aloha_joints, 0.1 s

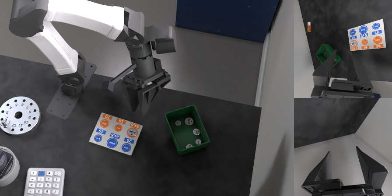R joints -15 -60 155 30 78 38, 283 -297 116, 83 -1 -55, 40 69 60, 75. L joints -23 -17 134 52 56 47, 291 267 102, 37 -45 -81, -82 26 -52, 38. Camera 547 -248 1269, -19 42 -89, 92 40 -1
[-0.407, -0.298, 2.332, 0.905, 0.976, 0.828, 0.51, -0.261, -1.052, 2.700, 0.521, 1.367, 0.660, 1.00]

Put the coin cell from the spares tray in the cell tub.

[-0.274, -0.227, 2.248, 0.948, 1.083, 0.699, 0.51, -0.261, -1.052, 2.700, 0.521, 1.367, 0.660, 1.00]
